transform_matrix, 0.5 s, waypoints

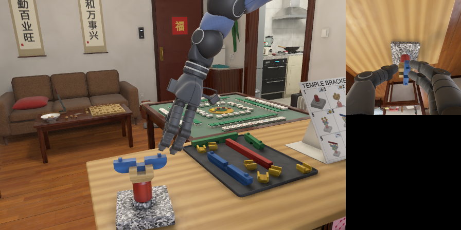R 579 440 186, 2 41 -91, -99 15 5, 25, tips 0 -24 176, 15 23 178, -15 23 178. Base. Camera -15 601 430, 92 -28 -27, -30 -95 -4
matrix: -0.153 -0.988 0.019 0.579 -0.901 0.147 0.409 0.440 -0.407 0.045 -0.912 0.186; gripper: 0.025; thumb: 0.000 -0.024 0.176; index: 0.015 0.023 0.178; middle: -0.015 0.023 0.178
base: 0.000 0.000 0.000

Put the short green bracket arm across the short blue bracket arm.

matrix: -0.530 -0.769 0.357 0.645 -0.659 0.639 0.397 0.290 -0.533 -0.025 -0.846 0.179; gripper: 0.031; thumb: 0.000 -0.027 0.176; index: 0.015 0.026 0.178; middle: -0.015 0.025 0.178
